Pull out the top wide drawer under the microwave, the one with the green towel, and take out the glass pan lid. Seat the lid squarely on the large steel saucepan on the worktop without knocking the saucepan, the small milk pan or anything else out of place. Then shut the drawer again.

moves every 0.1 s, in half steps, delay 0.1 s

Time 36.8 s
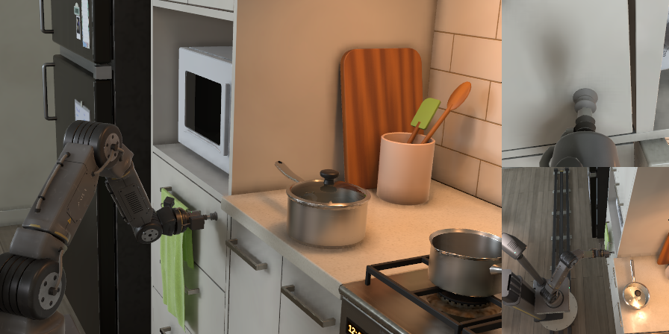C516 R482662700590500543500400500040e417597624

hold
R487496494
R469492486
R445488475
R427486465
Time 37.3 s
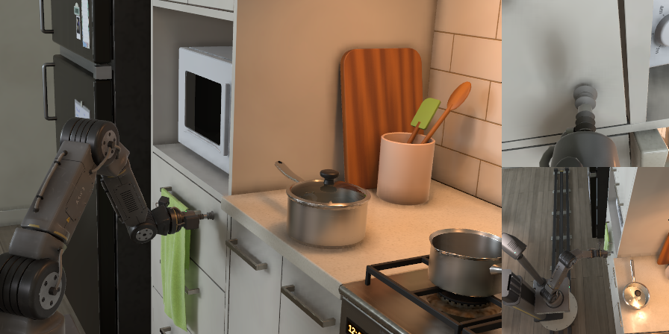C516 R477661698590500543500400500040e416595623

R422484462
R428484463
R444488473
R461494483
R482498492
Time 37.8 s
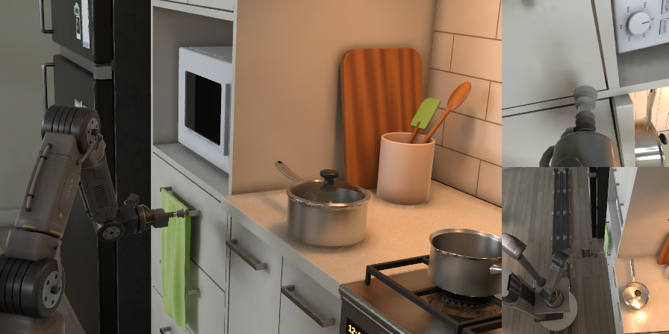C516 R459657689590500544500400500040e408587616

R494498498
hold
hold
hold
hold
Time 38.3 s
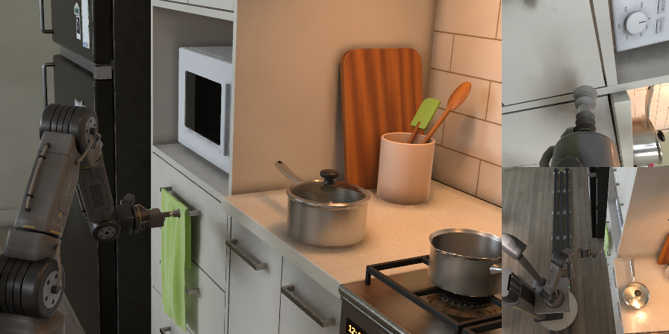C516 R457657688590500543500400500040e407586615

hold
hold
hold
hold
hold
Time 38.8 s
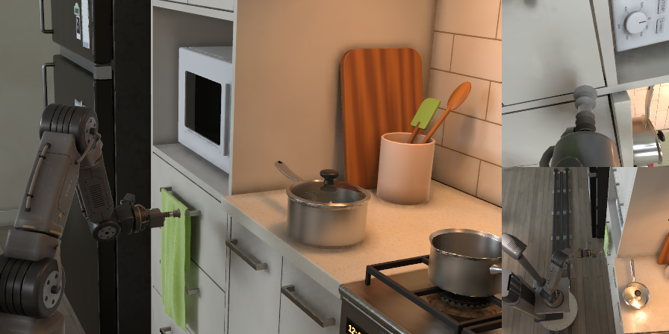C516 R458657688590500543500400500040e407586615

hold
hold
hold
hold
hold
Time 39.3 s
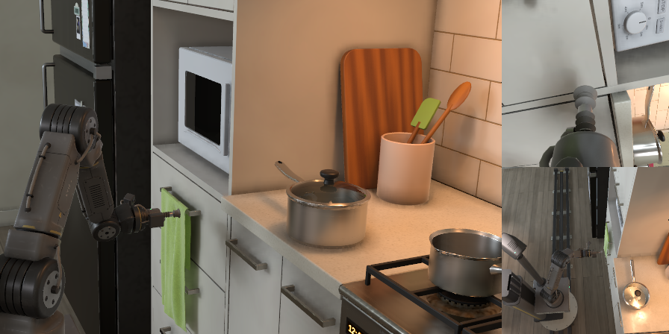C516 R458657688590500543500400500040e407586615

done
